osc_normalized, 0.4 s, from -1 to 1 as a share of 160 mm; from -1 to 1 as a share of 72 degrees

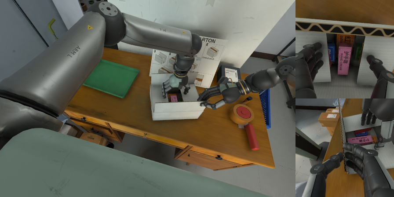R 490 -151 183, -24 73 -64, 96 26 -7, 0, tips 0 -9 145, 23 6 146, 0 7 146, -23 9 146. L 562 -18 113, 0 -1 -100, 30 -95 0, 100, tips 0 60 145, 23 -57 146, 0 -58 146, -23 -58 146. Base. Head 15 57. Camera 122 16 701, 52 14 -84, 26 -96 0

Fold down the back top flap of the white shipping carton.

[0.135, 0.045, -0.049, -0.063, 0.177, -0.071, 1.00, 0.000, 0.000, 0.000, 0.000, 0.000, 0.000, 0.000, 0.000, 0.000, 0.000, 0.000, 0.000, 0.000, 0.000, 0.000, 0.000, 0.000, 0.000, -0.20, 0.000, -0.072, -0.002, 0.000, 0.090, -0.006, 0.000, 0.094, -0.002, 0.000, 0.094, 0.000, 0.000, 0.000, 0.000, 0.000, 0.000]
